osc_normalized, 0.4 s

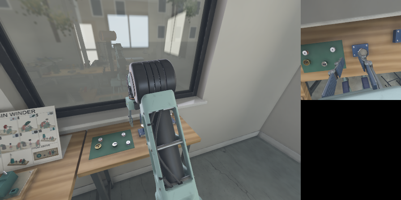R 559 -60 118, 1 -1 -100, 3 -100 1, 53. Base. Camera 3 97 592, 80 -37 -48, -42 -91 0

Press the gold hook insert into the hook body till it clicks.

[0.010, 0.604, -0.028, -0.001, 0.004, -0.085, 0.24, 0.000, 0.000, 0.000]
